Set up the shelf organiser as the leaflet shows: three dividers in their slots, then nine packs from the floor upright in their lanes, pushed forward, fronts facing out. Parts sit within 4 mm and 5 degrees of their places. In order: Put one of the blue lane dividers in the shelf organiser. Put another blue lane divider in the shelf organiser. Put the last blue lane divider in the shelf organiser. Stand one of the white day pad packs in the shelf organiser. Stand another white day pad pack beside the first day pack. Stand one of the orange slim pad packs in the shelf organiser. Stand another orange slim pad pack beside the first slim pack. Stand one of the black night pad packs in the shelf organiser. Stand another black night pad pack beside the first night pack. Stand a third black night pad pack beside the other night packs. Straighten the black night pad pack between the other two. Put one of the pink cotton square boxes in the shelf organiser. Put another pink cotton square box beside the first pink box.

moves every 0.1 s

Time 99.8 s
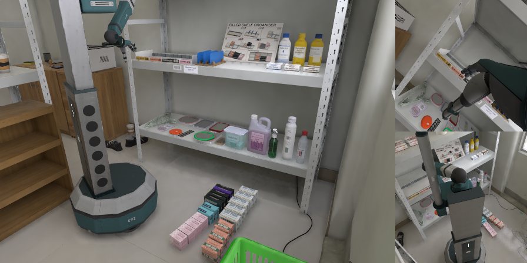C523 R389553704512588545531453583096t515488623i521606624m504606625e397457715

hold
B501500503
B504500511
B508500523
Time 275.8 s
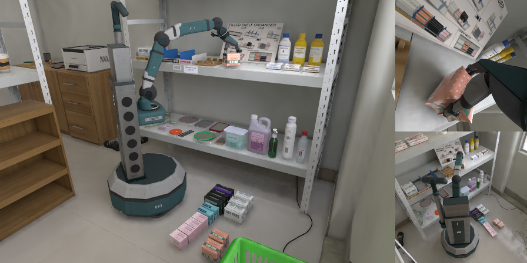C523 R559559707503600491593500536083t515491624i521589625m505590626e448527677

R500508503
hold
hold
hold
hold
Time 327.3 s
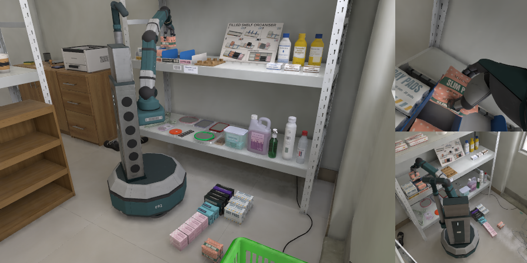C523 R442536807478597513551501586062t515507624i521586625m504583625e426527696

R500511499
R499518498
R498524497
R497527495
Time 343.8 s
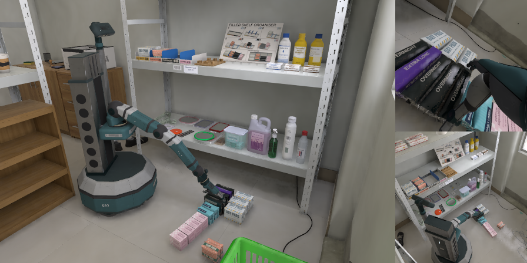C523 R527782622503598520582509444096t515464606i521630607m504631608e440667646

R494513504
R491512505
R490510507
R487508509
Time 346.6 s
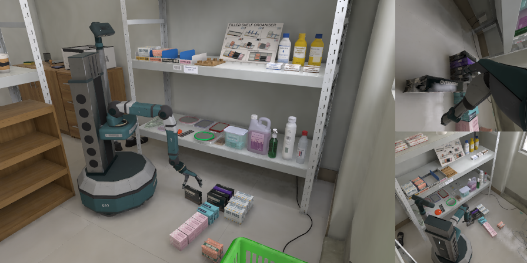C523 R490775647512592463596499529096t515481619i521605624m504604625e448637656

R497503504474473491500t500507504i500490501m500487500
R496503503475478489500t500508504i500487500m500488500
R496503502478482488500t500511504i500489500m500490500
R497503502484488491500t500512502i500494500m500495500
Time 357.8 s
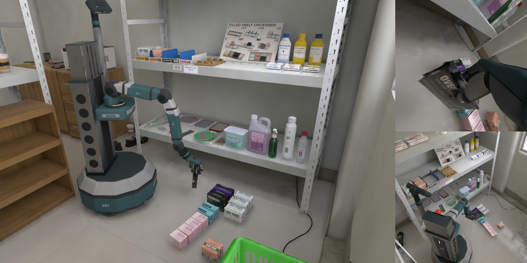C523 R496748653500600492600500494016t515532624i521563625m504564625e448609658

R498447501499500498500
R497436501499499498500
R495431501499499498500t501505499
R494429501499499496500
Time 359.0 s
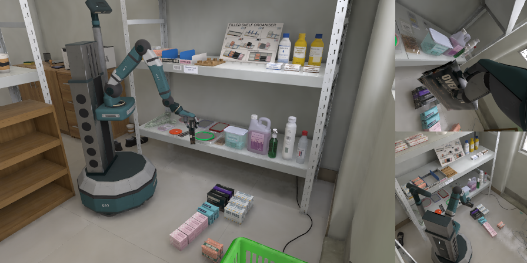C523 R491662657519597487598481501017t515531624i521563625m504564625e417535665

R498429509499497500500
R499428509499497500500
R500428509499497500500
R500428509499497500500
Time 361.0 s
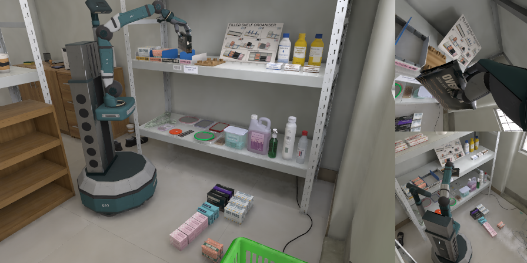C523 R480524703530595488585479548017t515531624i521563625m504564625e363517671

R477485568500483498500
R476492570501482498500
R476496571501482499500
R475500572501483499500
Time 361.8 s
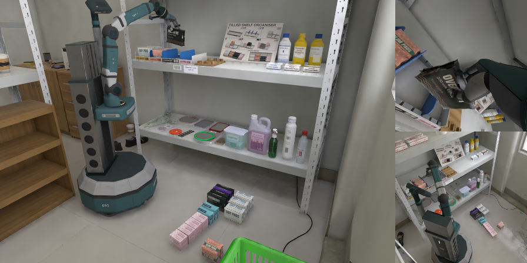C523 R461520757535594504553477582017t515531624i521563625m504564625e371517677

R488503531501494500500
R493502517501497500500
hold
hold
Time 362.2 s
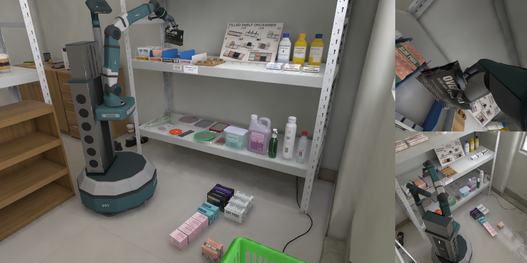C523 R458521765535594506548477585017t515531624i521563625m504564625e373517680

hold
hold
hold
hold
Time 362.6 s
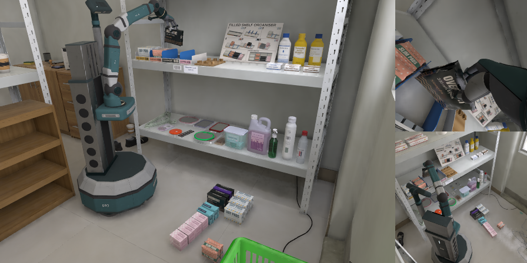C523 R458521766535594507548476585017t515531624i521563625m504564625e373517680

hold
hold
hold
hold
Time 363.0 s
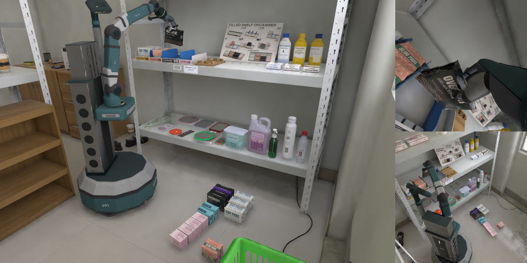C523 R458521766535594507548476585017t515531624i521563625m504564625e373517680

hold
hold
hold
hold
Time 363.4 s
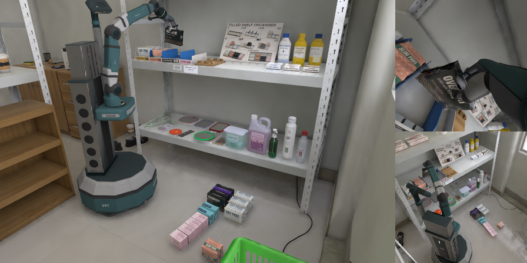C523 R458521766535594507548476585017t515531624i521563625m504564625e373517680

hold
hold
hold
R503503499500501501500
R506508497500502501500
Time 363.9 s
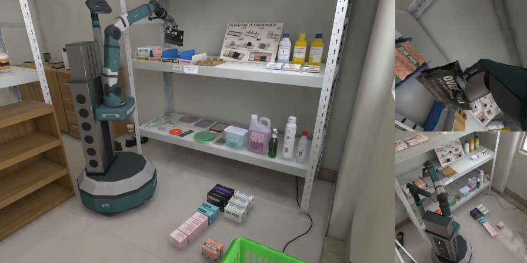C523 R459522765534594506549477584017t515531624i521563625m504564625e373517680

R510514496500504502500
R512517495500505503500
R510518496499504504500
R506516497498502503500
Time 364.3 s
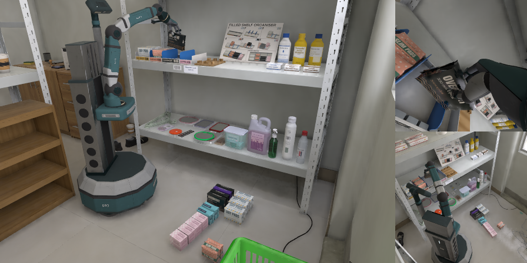C523 R462529764530595504554480581017t515531624i521563625m504564625e374518680

R503514498498501503500
R502513499497501503500
R501510500
R500507500498500501500
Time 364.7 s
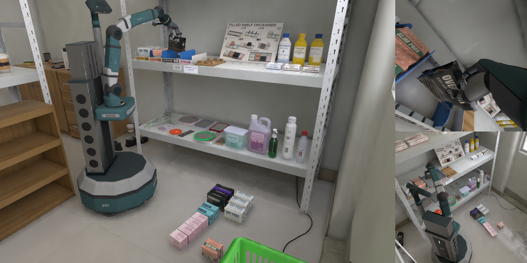C523 R463534763526596501555484582017t515531624i521563625m504564625e375518681

R500504500499500501500
Rt500505499
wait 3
Rt500504499
hold
R500501499t500503499
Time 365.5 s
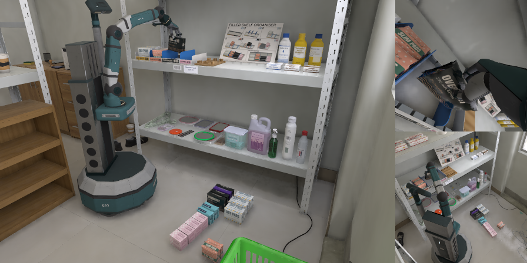C523 R463535763526597500556485582017t515531624i521563625m504564625e375518681

R500502499i500498499
R500506500
R500511500t500505499i500497499
R497515501499498500500t500507498i499495499
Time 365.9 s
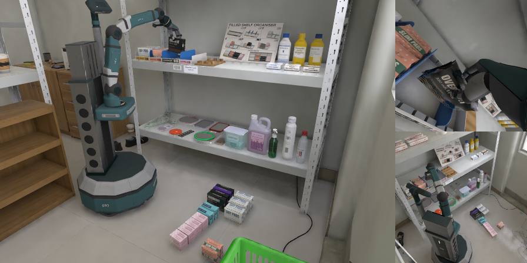C523 R463537763526597500556485582017t515531624i521563625m504564625e374518680

R493517501497496500500t500508498m500498500
R490518499497496500500
R490517496498497499500
R491515493t500505499i500496499
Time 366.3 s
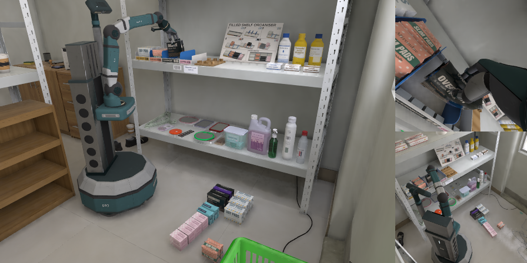C523 R459544763527596498551488585015t516533624i521563625m504563625e371517678

R493512492499499500500
R494510493t500504499i500497499m501500500
R496508496t500503499m500500501
R497508499i500499500
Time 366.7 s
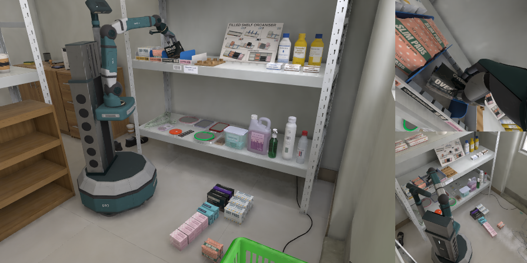C523 R456549760527596497551488585016t516532624i521562625m505563625e368517675

R497508501500499500500t499503499m499500500
R497507501
R498505501
R499502501
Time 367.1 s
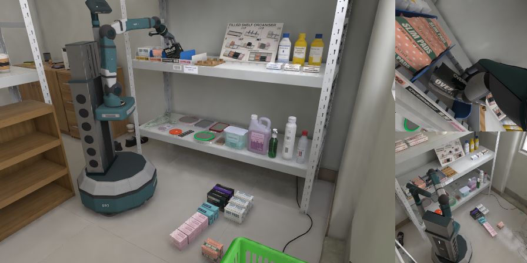C523 R455551760527596498550488586017t515531624i521562625m504564625e367517674

R500499500t501505499i500497499m500498499
R500499500
R500501500t501506499
R500503500
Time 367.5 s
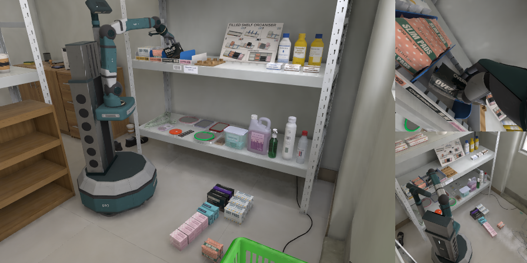C523 R455551760527596498550488586016t515532624i521562625m504564625e367517674

R501503500
R501503500t501502499i499500500m501500500
Rt500494500i500507500m500506500
Rt500487500i500513500m500511500
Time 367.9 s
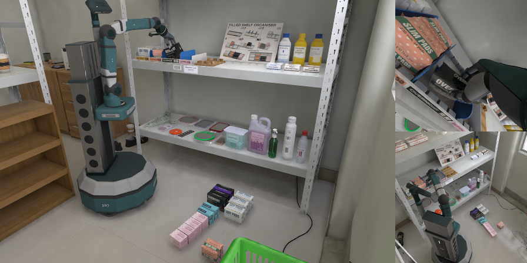C523 R455552761527596498550488586019t515530624i521563625m504566625e367517674

Rt500487500i500513500m500511500
Rt501488500i500512500m500509500
Rt501494500i500504500
Rt500498500m500501500
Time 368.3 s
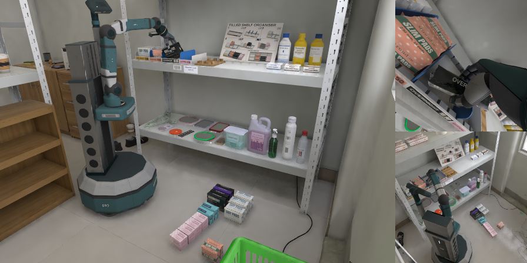C523 R455552761527596498550488586046t515516624i521578625m504578625e367517674

Rt500501500m500499500
hold
hold
Rt500509500i500492500m500491500
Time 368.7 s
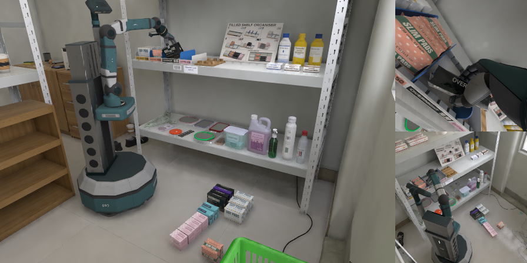C523 R455552761527596498550488586044t515517624i521577625m504577625e367517674

Rt500512500i500489500m500489500
Ri500489500m500489500
Rt500501500i500500501m501500500
Rt500505499i500497499m500498499
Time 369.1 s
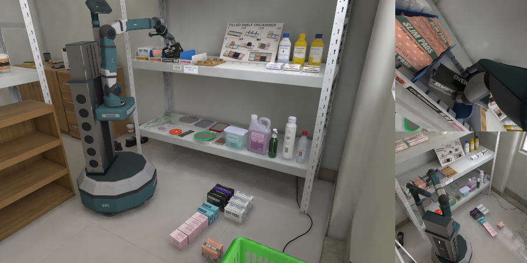C523 R455552761527596498550488586028t515525624i521569626m504568625e367517674

Rt501508498i500495499m500497499
R500499500
R500498500
R500495501
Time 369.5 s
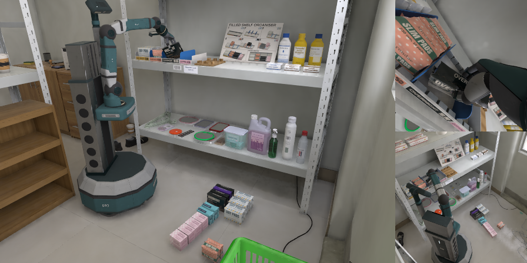C523 R455551761527596498550488586021t515530623i521566625m504566625e367517674

R501491503500499500500
R501485504
R501477504t500505499i500496499m500498499
R501471503
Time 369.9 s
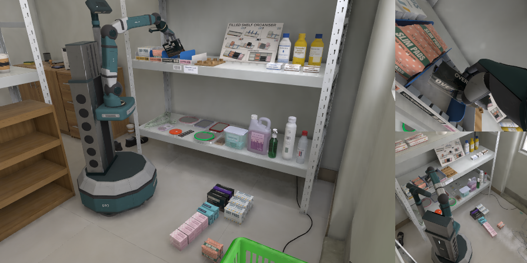C523 R456544762527596498549488586020t516530623i521565625m504565625e369517676

R501467503m500498500
R501464503m500498500
R502465503
R502470502
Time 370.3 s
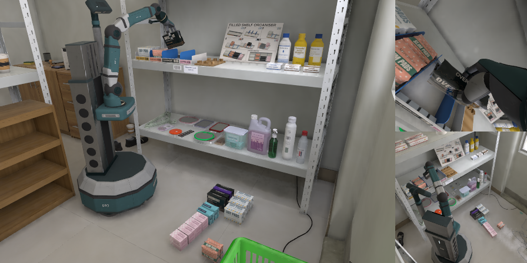C523 R456529764527596498549488586019t516531623i521565625m504565625e373517680

R501479501
R500487501t500505499m500498499
hold
hold
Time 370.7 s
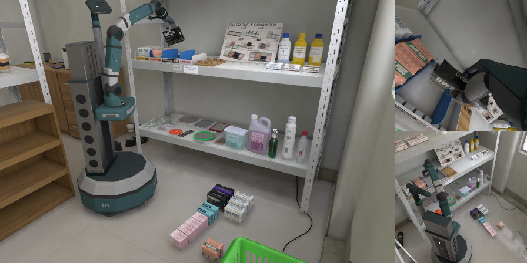C523 R456524764527596498549488586018t516531623i521565625m504564625e376518683

Ri500496499
hold
Rm500498500
hold
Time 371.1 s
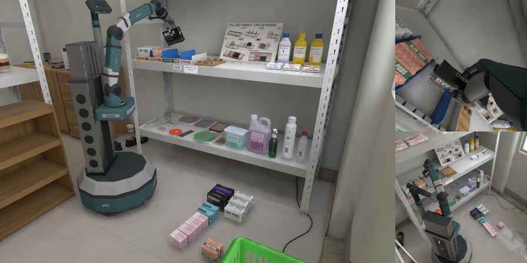C523 R456524764527596498549488586018t515531623i521564625m504564625e375518683

hold
hold
Rm500498499
Rt500505499
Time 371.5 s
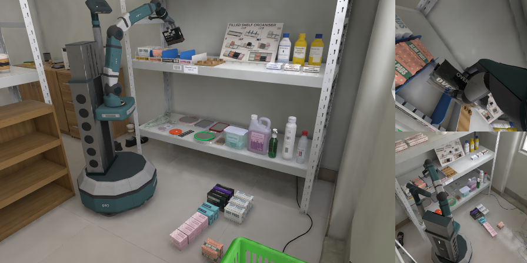C523 R456524764527596498549488586017t515531623i521564625m504564625e375518683

hold
R501502500498500502500
R502506501496501505500
R504513502494503509500
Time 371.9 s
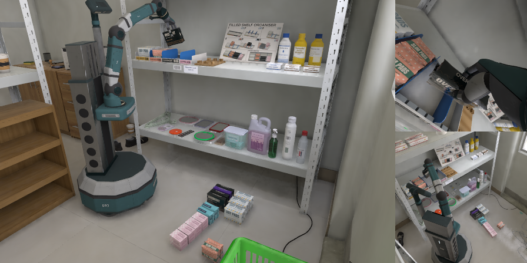C523 R457526764522597494550494586017t515532623i521564625m504564625e377519685

R504517503493505512500i499496499
R505518503493504512500
R504516503494502508500
R503512502495500505500
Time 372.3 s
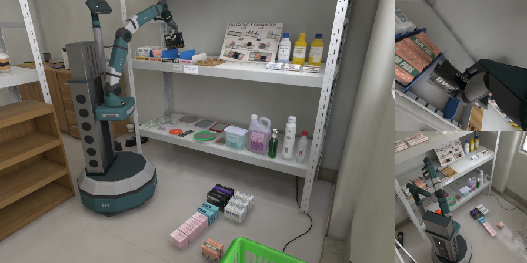C523 R458534765507598484554509584017t515532623i521564625m504564625e385522692

R502508501497500503500
R501505501
hold
hold
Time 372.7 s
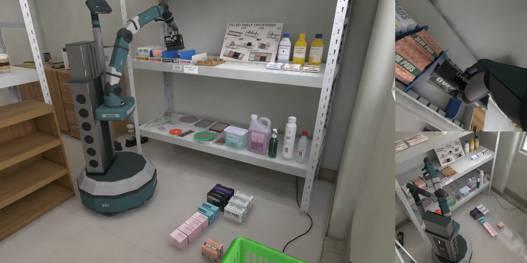C523 R458536765506598482554512583017t515532623i521563625m504564625e387523694

hold
hold
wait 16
R498499500
R497499501
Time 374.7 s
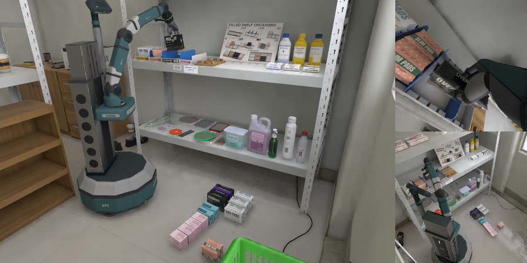C523 R458535765506598482554512583017t515532623i521563625m504564625e387523694

R495500502500500501500
R495501503
R497503502
R499506501
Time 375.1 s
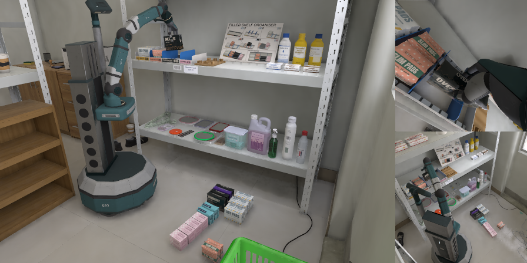C523 R456536766505598482554512584017t515532623i521563625m504564625e386522693

R499510500
R500512499499500501500
R500513498498500502500
R501516498498500502500
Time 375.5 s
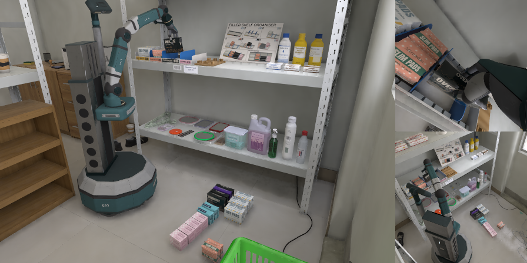C523 R456541766503598481553514583017t515532623i521563625m504564625e385522692

R501518496498501502500
R500519493498501503500
R499518492498501502500
R497515492
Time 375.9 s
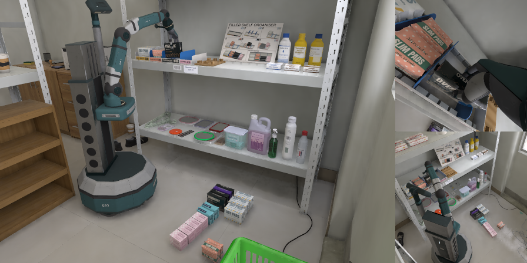C523 R456549764500598478554519582017t515532623i521563625m504564625e383521690

R497511492
R498509494500501500500
R500507495
R502507497
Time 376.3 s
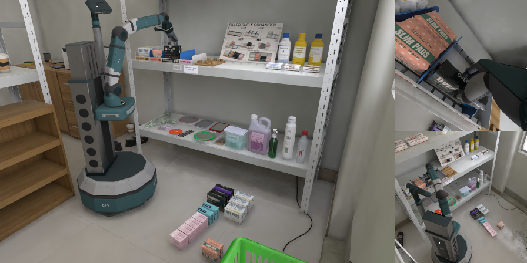C523 R455554761500598478555519582017t515532623i521563625m504564625e381520687

R503506498
R502504498500501500500
R501500499
R500497499
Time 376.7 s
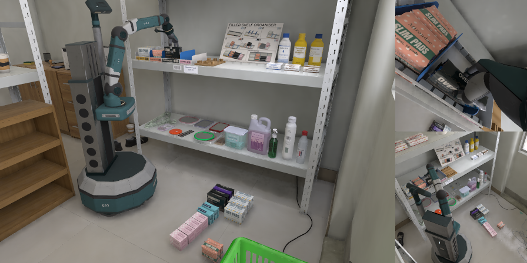C523 R456555760499598478555519581017t515532623i521563625m504564625e381520687

hold
R500500500
R500502500
R500503500
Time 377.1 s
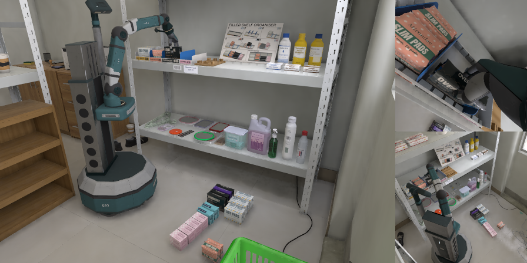C523 R456555760499597478555519581017t515532623i521563625m504564625e381520687

Rt500501500i500501500m500501500
Rt500492501i500508501m500508501
Rt500487501i500512501m500512501
Rt500487500i501511500m500511500
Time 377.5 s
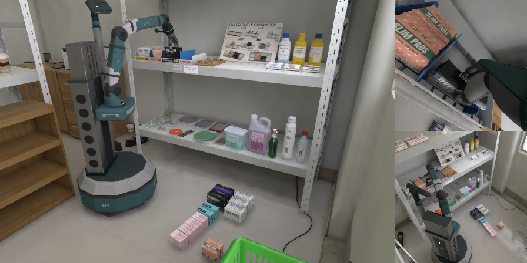C523 R456556760499598478555519581030t515526624i521570626m504571626e381520687

hold
Rt500496500i500502500m500502500
hold
hold
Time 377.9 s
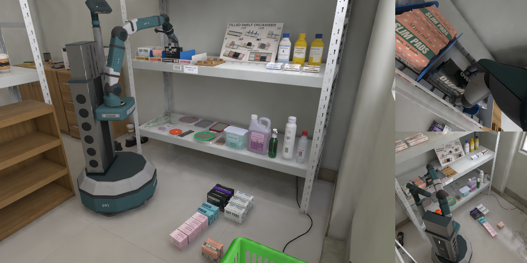C523 R456556760499598478555519581045t515517624i521576625m504577626e381520687

hold
hold
hold
hold
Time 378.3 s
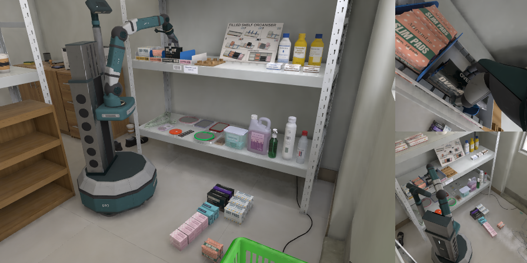C523 R456556760499598478555519581044t515517624i521576626m504577626e381520687

Rt500505500i500496500m500496500
Rt500506500i500494500m500494500
Rt500506500
Rt500505500i500494500m500494500
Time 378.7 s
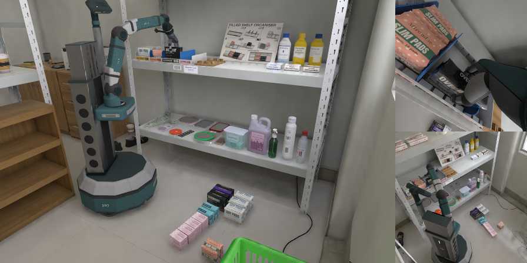C523 R456556760499598478555519581034t515522624i521571626m504572626e381520687

Rt500504500i500495500m500495500
Rt500504500
Rt500504499i500497499m500498499
Rt500508498i500494498m500497498
